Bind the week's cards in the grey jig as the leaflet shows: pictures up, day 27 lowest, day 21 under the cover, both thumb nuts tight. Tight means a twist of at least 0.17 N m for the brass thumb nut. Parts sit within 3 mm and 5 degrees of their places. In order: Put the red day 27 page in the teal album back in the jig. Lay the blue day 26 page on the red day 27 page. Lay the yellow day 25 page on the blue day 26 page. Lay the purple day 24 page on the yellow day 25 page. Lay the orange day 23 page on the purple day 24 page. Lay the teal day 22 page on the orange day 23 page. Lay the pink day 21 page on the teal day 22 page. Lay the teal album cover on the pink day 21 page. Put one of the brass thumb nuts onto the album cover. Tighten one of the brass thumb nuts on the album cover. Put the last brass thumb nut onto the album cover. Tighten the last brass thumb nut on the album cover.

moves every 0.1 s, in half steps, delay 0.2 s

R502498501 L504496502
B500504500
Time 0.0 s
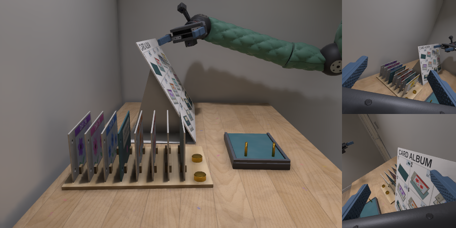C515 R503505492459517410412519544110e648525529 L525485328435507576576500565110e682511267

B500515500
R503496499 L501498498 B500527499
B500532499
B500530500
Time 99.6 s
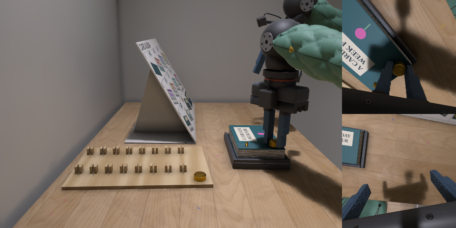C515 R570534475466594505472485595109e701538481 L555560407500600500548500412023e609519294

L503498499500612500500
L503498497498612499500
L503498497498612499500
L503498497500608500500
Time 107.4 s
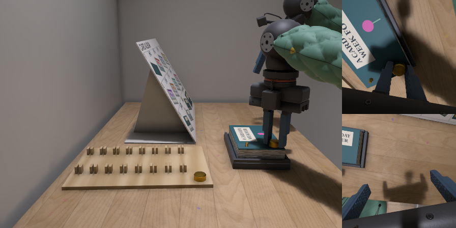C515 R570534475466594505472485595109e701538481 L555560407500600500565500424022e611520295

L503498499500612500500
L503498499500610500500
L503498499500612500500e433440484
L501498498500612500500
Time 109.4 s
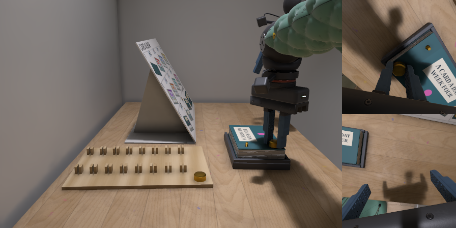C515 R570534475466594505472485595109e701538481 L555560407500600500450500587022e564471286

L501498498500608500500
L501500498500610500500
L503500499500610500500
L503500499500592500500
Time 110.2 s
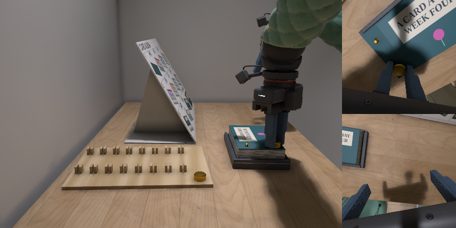C515 R570534475466594505472485595109e701538481 L555560407500600499581500559022e551451294

hold
hold
hold
L503498499500500500500
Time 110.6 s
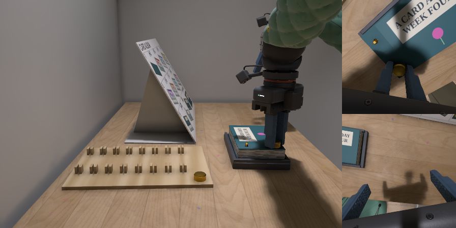C515 R570534475466594505472485595109e701538481 L555560407500600499581500558022e551451294

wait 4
L503498499500500500510
hold
hold
hold
L500496500500478500500
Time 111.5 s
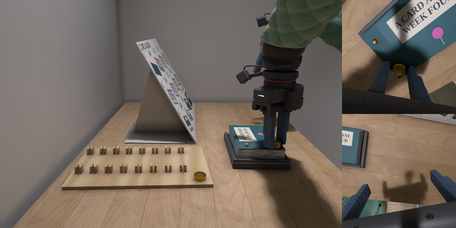C515 R570534475466594505472485595109e701538481 L555560407500600499582500558032e551451294

L500498500500436500500
L503500499499406502500
L503500497499396502500
L503498499502392501500
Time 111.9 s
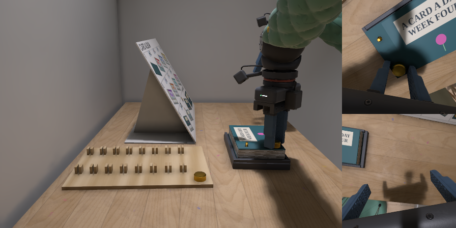C515 R570534475466594505472485595109e701538481 L555560407501600499567500575032e553454292

L500498500501390503500
L501498498499390502500
L503498499500390500500e533550490
L502498501500394500500
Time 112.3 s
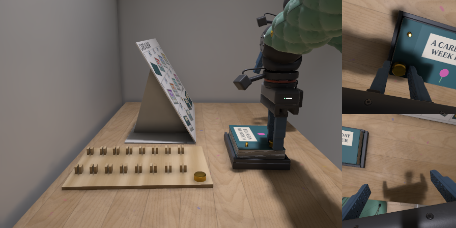C515 R570534475466594505472485595109e701538481 L555560407500600500492500600032e560466288

L502498501499390502500
L503498499499390502500
L503498499500388500500
L502498501500390500500
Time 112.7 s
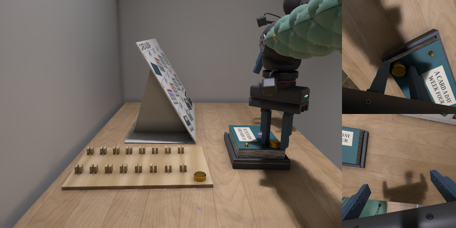C515 R570534475466594505472485595109e701538481 L555560407500600500422500562032e568477285

L502498501499390502500e541550505
L502498501499404502500
L501498498500430500500
L501498498500454500500
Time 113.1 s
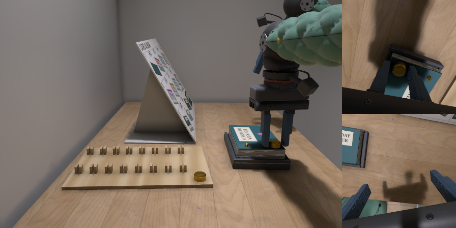C515 R570534475466594505472485595109e701538481 L555560407500600500401500483032e578489284

L502498501499462502500
L504498502499464502500
L502498501500464500500
L500498500500452500500
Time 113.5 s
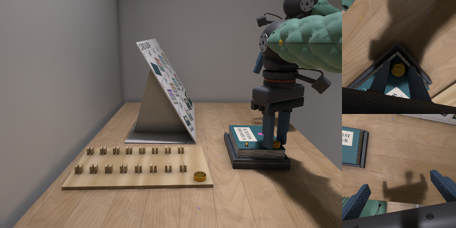C515 R570534475466594505472485595109e701538481 L555560407500600500417500444032e584495285

L502498501500424500500e533534510
L503498499499402502500
L503498499499392502500
L503498499499392502500
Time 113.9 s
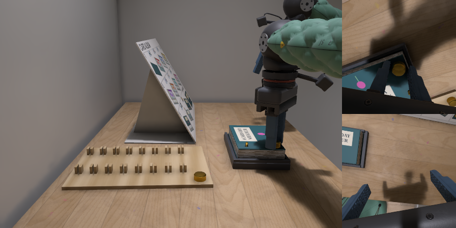C515 R570534475466594505472485595109e701538481 L555560407501600500446500416032e589501286

L502498501499390502500e560556528
L502498501499388502500
L500498500499392502500e563552536
L502498501500392500500
